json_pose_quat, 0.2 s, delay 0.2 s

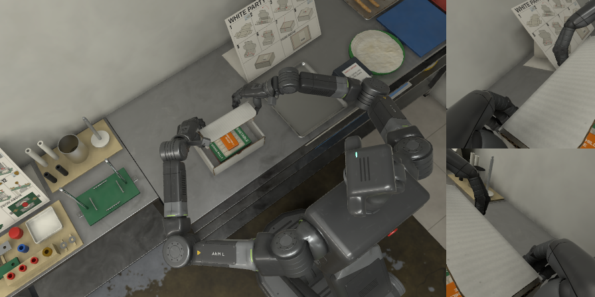R 533 -10 985, -5 35 -93, 87 47 13, 54, tips 15 12 124, 21 82 126, 4 80 125, -13 80 122, -28 82 109. L 541 173 984, -8 -35 -93, -84 53 -13, 53, tips 14 -12 124, 21 -81 125, 4 -80 125, -12 -81 122, -28 -83 110. Base. Camera -43 423 2261, 36 -20 -91, -58 -81 -5
{"right": {"position": [0.533, -0.010, 0.985], "rotation": [0.114, -0.495, -0.850, -0.141], "gripper": 0.054, "thumb": [0.015, 0.012, 0.124], "index": [0.021, 0.082, 0.126], "middle": [0.004, 0.080, 0.125], "ring": [-0.013, 0.080, 0.122], "little": [-0.028, 0.082, 0.109]}, "left": {"position": [0.541, 0.173, 0.984], "rotation": [0.118, 0.467, -0.865, 0.138], "gripper": 0.053, "thumb": [0.014, -0.012, 0.124], "index": [0.021, -0.081, 0.125], "middle": [0.004, -0.080, 0.125], "ring": [-0.012, -0.081, 0.122], "little": [-0.028, -0.083, 0.110]}, "base": [0.000, 0.000, 0.000]}

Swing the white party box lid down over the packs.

{"right": {"position": [0.513, -0.011, 0.954], "rotation": [0.056, -0.486, -0.856, -0.170], "gripper": 0.038, "thumb": [0.016, 0.015, 0.124], "index": [0.021, 0.079, 0.125], "ring": [-0.013, 0.081, 0.122], "little": [-0.028, 0.083, 0.109]}, "left": {"position": [0.521, 0.176, 0.953], "rotation": [0.060, 0.456, -0.871, 0.175], "gripper": 0.050, "thumb": [0.016, -0.015, 0.125], "index": [0.021, -0.080, 0.125]}}
